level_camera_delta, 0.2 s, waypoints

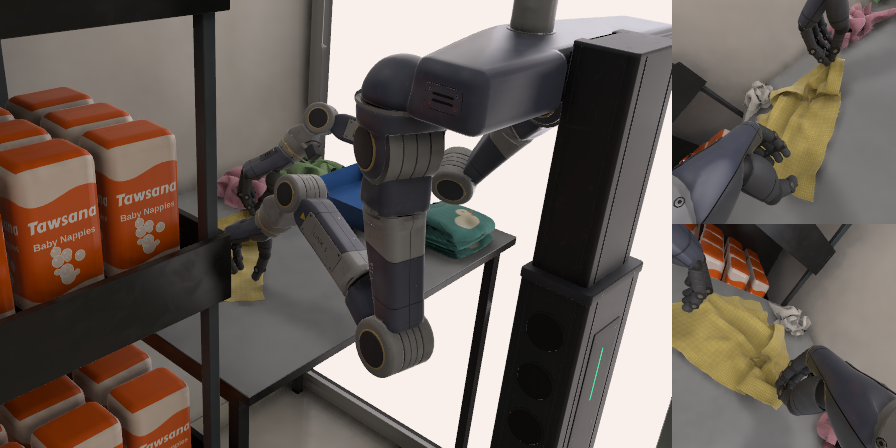R -131 687 1472, -10 99 -2, -98 -10 -18, 0, tips 15 48 121, 21 56 125, 4 52 124, -12 50 122, -28 52 109. L -127 710 1248, -6 100 4, 82 7 -57, 27, tips 15 -26 124, 21 -68 125, 4 -68 125, -12 -68 122, -28 -70 109. Base. Camera 1560, 2 44 90, 100 -6 0

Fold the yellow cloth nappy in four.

R500500500500500500500t502510496i499490496m500496499r500500500l500500500 L504508500500499500514t500508500i500494500m500493500r500492500l500493500 B501500500
